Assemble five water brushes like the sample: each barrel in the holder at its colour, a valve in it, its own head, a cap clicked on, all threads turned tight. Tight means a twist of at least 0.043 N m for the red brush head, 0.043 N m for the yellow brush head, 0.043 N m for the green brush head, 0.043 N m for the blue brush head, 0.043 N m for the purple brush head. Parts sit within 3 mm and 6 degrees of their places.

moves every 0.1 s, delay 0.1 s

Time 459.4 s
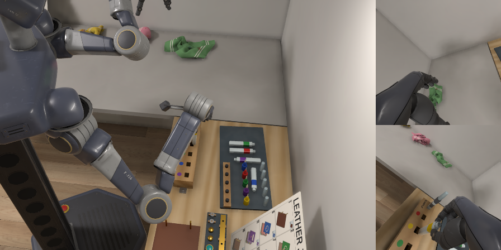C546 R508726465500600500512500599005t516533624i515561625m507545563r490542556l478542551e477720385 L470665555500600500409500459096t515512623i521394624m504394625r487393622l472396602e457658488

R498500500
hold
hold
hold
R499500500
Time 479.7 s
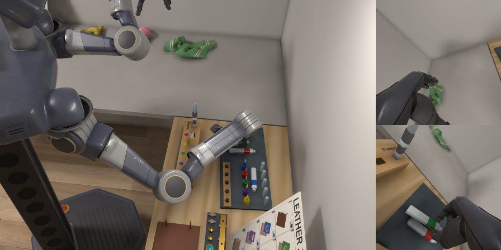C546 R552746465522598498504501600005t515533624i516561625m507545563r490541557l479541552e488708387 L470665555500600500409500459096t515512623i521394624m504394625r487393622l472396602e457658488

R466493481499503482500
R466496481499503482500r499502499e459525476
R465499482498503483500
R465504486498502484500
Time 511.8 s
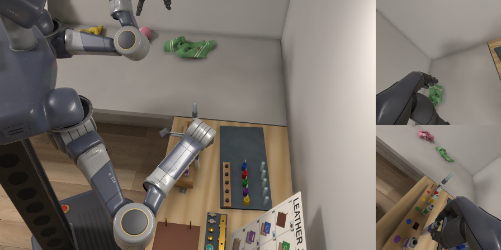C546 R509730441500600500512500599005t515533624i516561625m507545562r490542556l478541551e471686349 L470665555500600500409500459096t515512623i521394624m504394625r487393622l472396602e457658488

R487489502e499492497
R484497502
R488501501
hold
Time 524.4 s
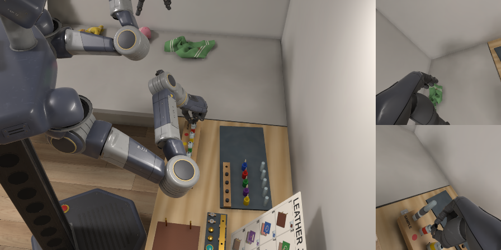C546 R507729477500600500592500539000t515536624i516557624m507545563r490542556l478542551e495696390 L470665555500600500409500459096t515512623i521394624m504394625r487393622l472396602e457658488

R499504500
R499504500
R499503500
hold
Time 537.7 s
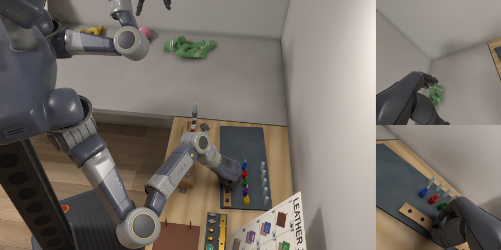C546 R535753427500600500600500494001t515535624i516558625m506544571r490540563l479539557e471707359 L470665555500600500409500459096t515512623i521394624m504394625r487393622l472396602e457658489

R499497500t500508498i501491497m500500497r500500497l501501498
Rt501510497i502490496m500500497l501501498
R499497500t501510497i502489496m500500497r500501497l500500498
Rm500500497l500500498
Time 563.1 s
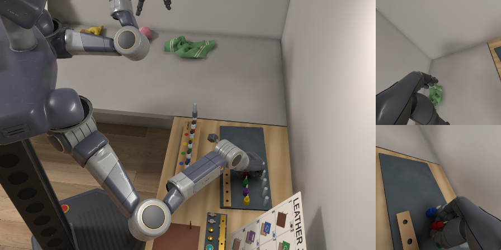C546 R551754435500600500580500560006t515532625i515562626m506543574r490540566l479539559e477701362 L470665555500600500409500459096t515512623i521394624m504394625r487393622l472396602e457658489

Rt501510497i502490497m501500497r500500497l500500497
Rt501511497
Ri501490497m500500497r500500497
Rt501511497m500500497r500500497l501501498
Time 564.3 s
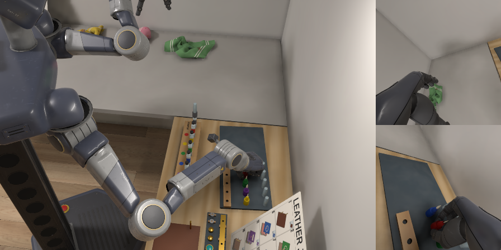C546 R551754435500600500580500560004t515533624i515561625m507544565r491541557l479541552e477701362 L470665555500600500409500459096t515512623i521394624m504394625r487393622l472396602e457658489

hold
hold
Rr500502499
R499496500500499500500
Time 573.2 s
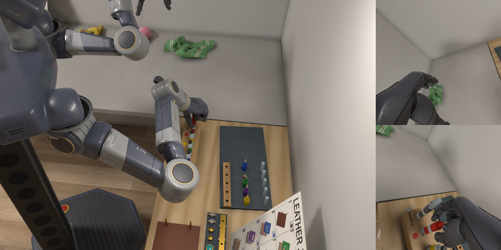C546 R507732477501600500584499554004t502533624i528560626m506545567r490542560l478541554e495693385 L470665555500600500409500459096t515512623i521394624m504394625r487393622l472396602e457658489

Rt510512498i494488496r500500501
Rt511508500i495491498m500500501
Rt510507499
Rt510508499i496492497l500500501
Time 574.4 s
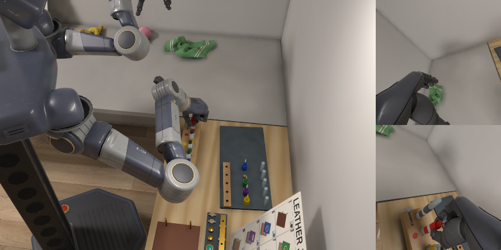C546 R507732477501600500584499554005t516533624i516560625m506545569r490542562l478541556e495693385 L470665555500600500409500459096t515512623i521394624m504394625r487393622l472396602e457658489

Rt501496500i499505500
Rt498497500i500504500
Rt493499500i506502500
Rt488502500i511497500
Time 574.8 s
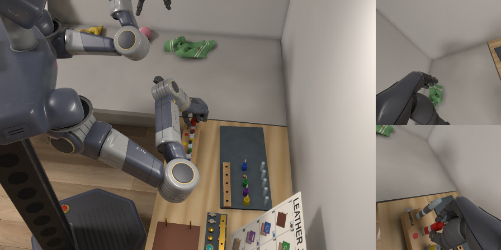C546 R507732477501600500584499554011t516529625i516565625m506545570r490542562l478541556e495693385 L470665555500600500409500459096t515512623i521394624m504394625r487393622l472396602e457658489

Rt487506500i512494500
Rt492507500i507493500
Rt500509499i500491498
Rt508512498i495488497
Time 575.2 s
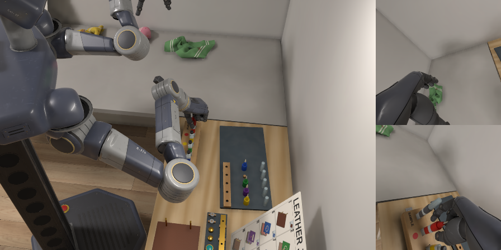C546 R507732477501600500584499554002t502534625i529559626m506545570r490542562l478541556e495693385 L470665555500600500409500459096t515512623i521394624m504394625r487393622l472396602e457658489

Rt510512498i494488496
Rt510507499i495492497
Rt510507499
Rt511508498i496492497
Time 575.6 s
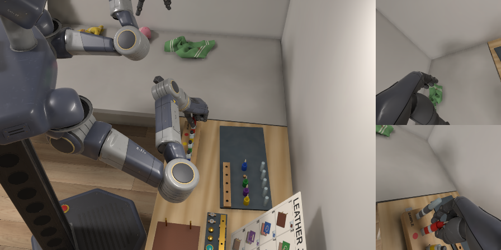C546 R507732477501600500584499554000t505537625i525556625m506545570r490542562l478541556e495693385 L470665555500600500409500459096t515512623i521394624m504394625r487393622l472396602e457658489

Rt511509497i496491496
Rt511510496i495491496
Rt511511496i495490496
Ri496489496
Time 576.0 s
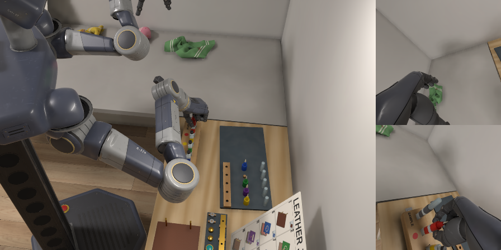C546 R507732477501600500584499554003t510533625i521559626m506545570r490542562l478541556e495693385 L470665555500600500409500459096t515512623i521394624m504394625r487393622l472396602e457658489

Rt508514496
Rt506514495
Rt502499499i499502500
Rt501496499i499505500
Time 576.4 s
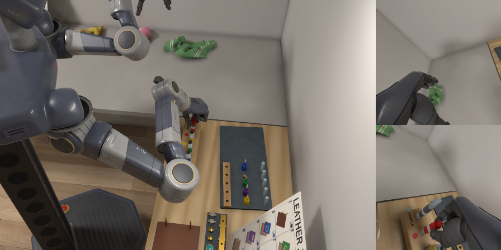C546 R507732477501600500584499554005t516532625i516560626m506545570r490542562l478541556e495693385 L470665555500600500409500459096t515512623i521394624m504394625r487393622l472396602e457658489

Rt499496500
Rt495498500i503503500
Rt490501500i509500500
Rt487505500i512496500
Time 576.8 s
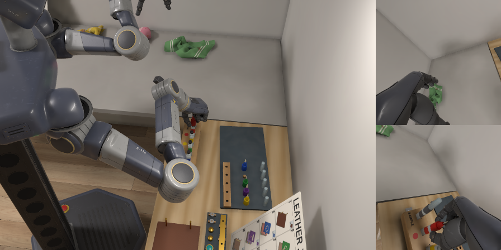C546 R507732477501600500584499554011t514528624i517564626m506545570r490542562l478541556e495693385 L470665555500600500409500459096t515512623i521394624m504394625r487393622l472396602e457658489

Rt490507500i510494500
Rt497508500i503492499
Rt505511499i497489497
Rt510512498i494487496
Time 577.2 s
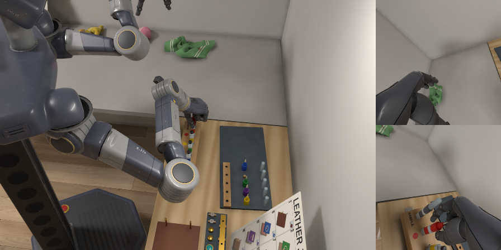C546 R507732477501600500584499554000t503536624i528557625m506545570r490542562l478541556e495693385 L470665555500600500409500459096t515512623i521394624m504394625r487393622l472396602e457658489

Rt511508499i495491497
Ri495492497
Rt510507498
R499500500t510509497i495491496
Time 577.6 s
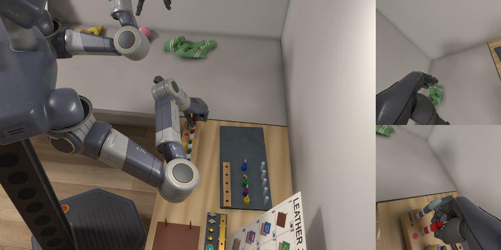C546 R507732477501600500584499554000t506536625i525557626m506545570r490542562l478541556e495693385 L470665555500600500409500459096t515512623i521394624m504394625r487393622l472396602e457658489

Rt510510497
Rt511511496i496490495
Ri496490496
Ri497489496
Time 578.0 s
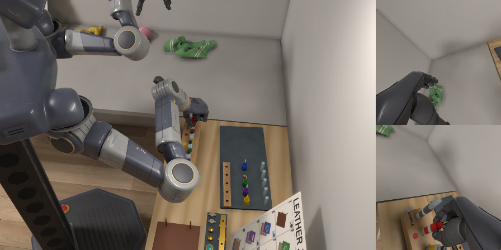C546 R507732477501600500584499554004t511533625i520559625m506545570r490542562l478541556e495693385 L470665555500600500409500459096t515512623i521394624m504394625r487393622l472396602e457658489

Rt508514495
Rt502500499i498501500
Rt501497500i499504500
Rt500496500i499505500
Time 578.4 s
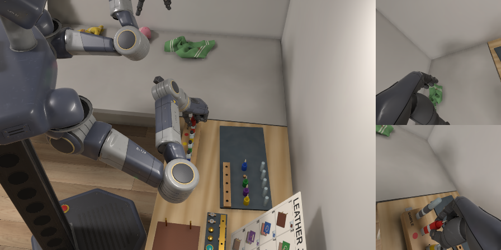C546 R507732477501600500584499554006t516531625i515561626m506545570r490542562l478541556e495693385 L470665555500600500409500459096t515512623i521394624m504394625r487393622l472396602e457658489

Rt498497500i502504500
Rt492500500i507501500
Rt487504500i511497500
Rt487506500i511494500
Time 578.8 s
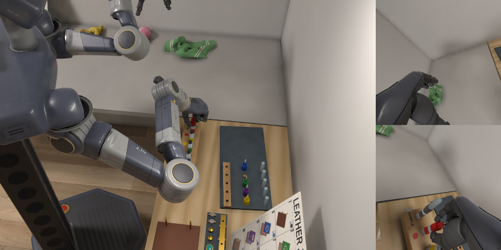C546 R507732477501600500584499554011t511529625i520564626m506545570r490542562l478541556e495693385 L470665555500600500409500459096t515512623i521394624m504394625r487393622l472396602e457658489

Rt494507499i506493499
Rt502510499i499491498
Rt509512498i495488497
Rt510512498i495488496
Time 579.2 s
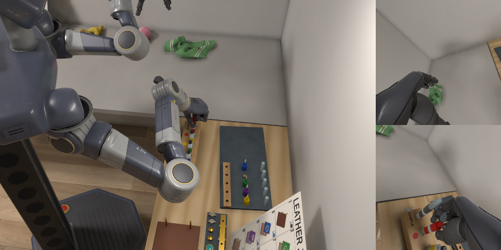C546 R507732477501600500584499554000t504537624i527556625m506545570r490542562l478541556e495693385 L470665555500600500409500459096t515512623i521394624m504394625r487393622l472396602e457658489

Rt511507499i496492497
Ri495492497
Rt511507498
Ri495491496
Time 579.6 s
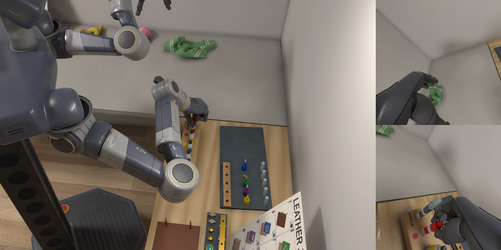C546 R507732477501600500584499554000t506536625i524557626m506545570r490542562l478541556e495693385 L470665555500600500409500459096t515512623i521394624m504394625r487393622l472396602e457658489

Rt511510496i495490495
R499500500t511511496
Ri497489496
Rt508513495
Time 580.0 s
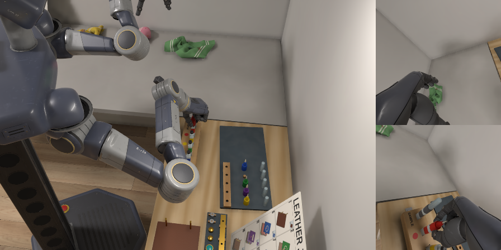C546 R507732477501600500584499554004t513533625i518559625m506545570r490542562l478541556e495693385 L470665555500600500409500459096t515512623i521394624m504394625r487393622l472396602e457658489

hold
Rt502498500i499503500
Rt501495500i499505500
Rt499496500i499505500
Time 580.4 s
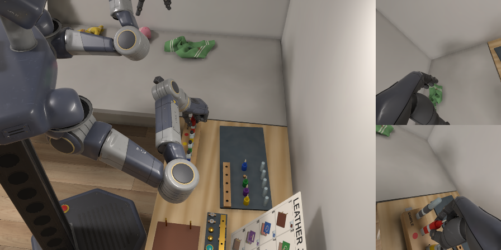C546 R507732477501600500584499554007t516531624i516561625m506545570r490542562l478541556e495693385 L470665555500600500409500459096t515512623i521394624m504394625r487393622l472396602e457658489

Rt494498500i504503500
Rt488502500i509499500
Rt486506500i512495500
Rt491507500i509493500
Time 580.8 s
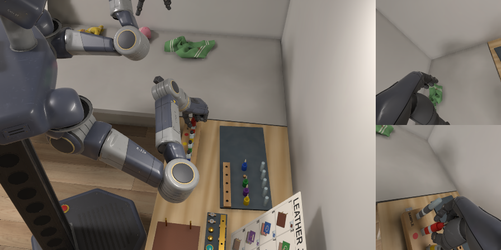C546 R507732477501600500584499554010t508529625i522564626m506545570r490542562l478541556e495693385 L470665555500600500409500459096t515512623i521394624m504394625r487393622l472396602e457658489

Rt499509499i502492499
Rt507511498i496489497
Rt510512498i494488496
Rt510507499i495491497
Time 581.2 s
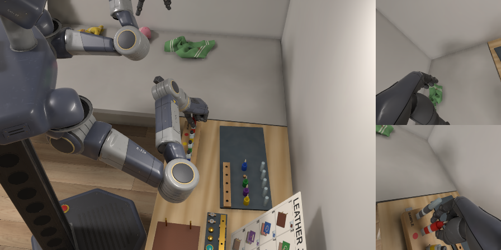C546 R507732477501600500584499554000t504538624i527556625m506545570r490542562l478541556e495693385 L470665555500600500409500459096t515512623i521394624m504394625r487393622l472396602e457658489

Rt510507499
Rt510507498i495492496
Rt510509497
Rt510510497i495491496
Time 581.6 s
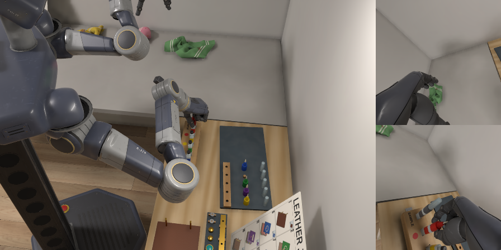C546 R507732477501600500584499554001t507535625i523557625m506545570r490542562l478541556e495693385 L470665555500600500409500459096t515512623i521394624m504394625r487393622l472396602e457658489

Rt511511496i496490496
Rt510512496i496489496
hold
Rt507514495
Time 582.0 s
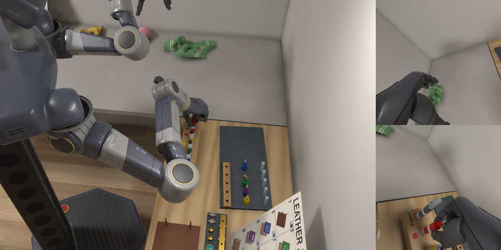C546 R507732477501600500584499554004t514533625i517559625m506545570r490542562l478541556e495693385 L470665555500600500409500459096t515512623i521394624m504394625r487393622l472396602e457658489

Rt502500499i499502500
Rt501496499i499505500
Rt500496500i499505500
Rt497497500i503503500
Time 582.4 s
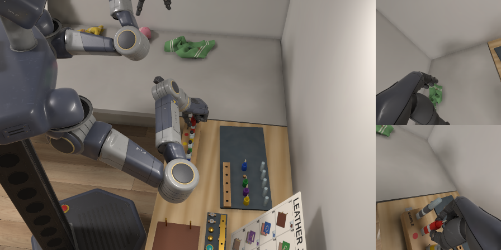C546 R507732477501600500584499554008t516530624i515562625m506545570r490542562l478541556e495693385 L470665555500600500409500459096t515512623i521394624m504394625r487393622l472396602e457658489

R499500500t491500500i508500500
Rt487504500i512496500
Rt488507500i511494500
Rt495508500i504493499
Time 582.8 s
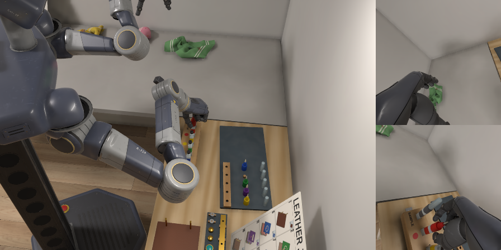C546 R507732477501600500584499554008t506530624i525562626m506545570r490542562l478541556e495693385 L470665555500600500409500459096t515512623i521394624m504394625r487393622l472396602e457658489

Rt504510499i498490498
Rt509512498i494488496
Rt511508499i495491497
hold
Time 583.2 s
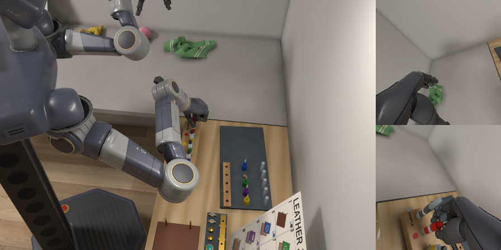C546 R507732477501600500584499554000t504538624i526556625m506545570r490542562l478541556e495693385 L470665555500600500409500459096t515512623i521394624m504394625r487393622l472396602e457658489

Rt510507499i496492497
Rt510508498i495491497
Rt510509497i495491496
Rt510510496i495490496
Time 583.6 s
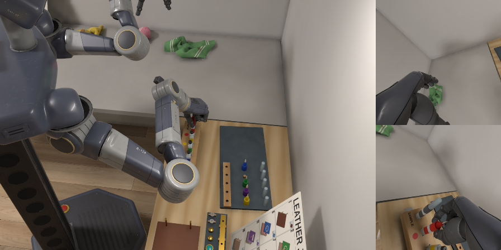C546 R507732477501600500584499554001t508535625i523558626m506545570r490542562l478541556e495693385 L470665555500600500409500459096t515512623i521394624m504394625r487393622l472396602e457658489

Rt510512496
Ri497489496
Rt508514495i499489496
Rt503500499i498502500
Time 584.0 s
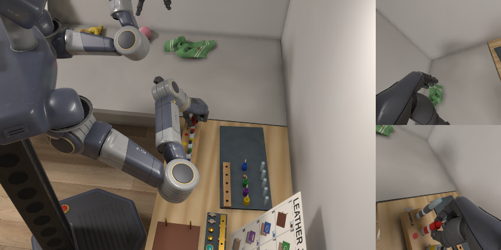C546 R507732477501600500584499554004t514533625i516559625m506545570r490542562l478541556e495693385 L470665555500600500409500459096t515512623i521394624m504394625r487393622l472396602e457658489

Rt502498499i500504500
Rt501496500i499506500
Rt499497500i501504500
Rt493499500i506502500
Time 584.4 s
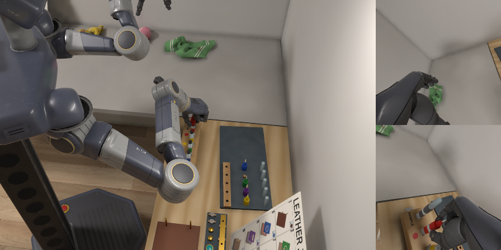C546 R507732477501600500584499554010t516529624i515563625m506545570r490542562l478541556e495693385 L470665555500600500409500459096t515512623i521394624m504394625r487393622l472396602e457658489

Rt488503500i511497500
Rt487506500i512494500
Rt492507500i507493500
Rt501509499i500492498
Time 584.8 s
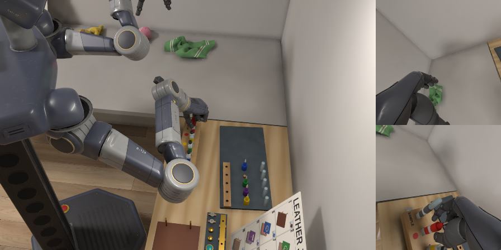C546 R507732477501600500584499554007t505531625i526562626m506545570r490542562l478541556e495693385 L470665555500600500409500459096t515512623i521394624m504394625r487393622l472396602e457658489

Rt508512499i495489497
Rt510512498i494488496
Rt510507499i495491497
Rt510507499
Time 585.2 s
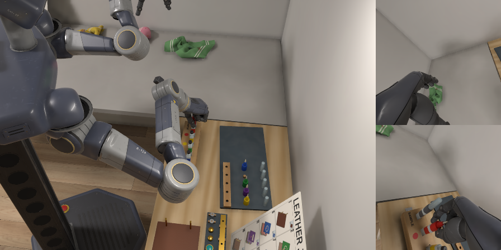C546 R507732477501600500584499554000t505538624i526556625m506545570r490542562l478541556e495693385 L470665555500600500409500459096t515512623i521394624m504394625r487393622l472396602e457658489

Rt511507498i496492497
Ri496491496
Rt510510496i495491496
Rt510511496i495490496
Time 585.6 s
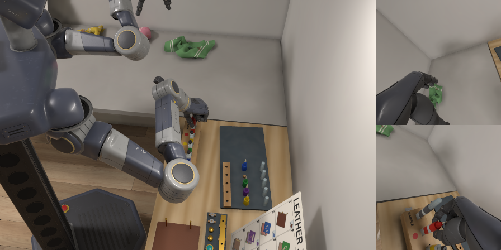C546 R507732477501600500584499554002t509535625i523558626m506545570r490542562l478541556e495693385 L470665555500600500409500459096t515512623i521394624m504394625r487393622l472396602e457658489

Rt510512496
Ri498489496
Rt507514495
Rt502499499i498503500
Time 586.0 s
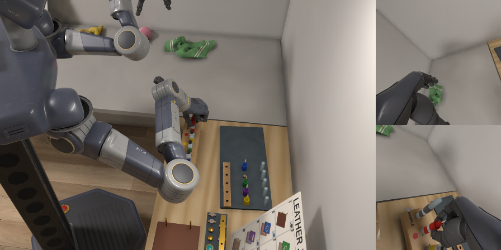C546 R507732477501600500584499554004t515532625i516559625m506545570r490542562l478541556e495693385 L470665555500600500409500459096t515512623i521394624m504394625r487393622l472396602e457658489

Rt502496499i499506500
Rt500496500
Rt496498500i504503500
Rt489501500i509500500
